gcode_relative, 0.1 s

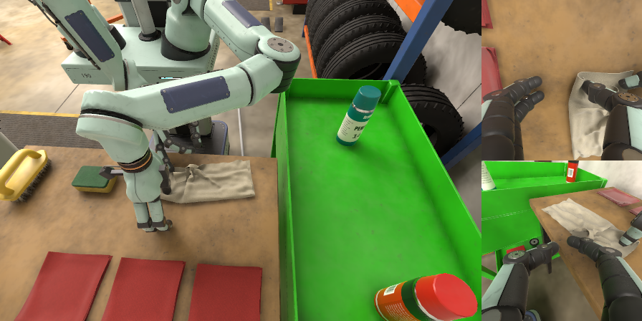R 436 244 824, 47 72 -52, 85 -53 4, 48, tips 0 -16 177, 15 18 178, -15 91 178. L 633 211 824, 3 0 -100, -99 -14 -3, 71, tips 0 48 176, 15 -45 178, -15 -45 178. Camera 872 433 1345, -60 -6 -80, -8 100 -2

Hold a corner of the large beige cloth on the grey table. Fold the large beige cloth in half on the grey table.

T1 G91 G1 X0.0 Y0.0 Z0.0 A0.0 B0.0 C0.0 S33.7
T2 G91 G1 X1.4 Y0.7 Z0.0 A0.0 B0.0 C0.0 S66.1
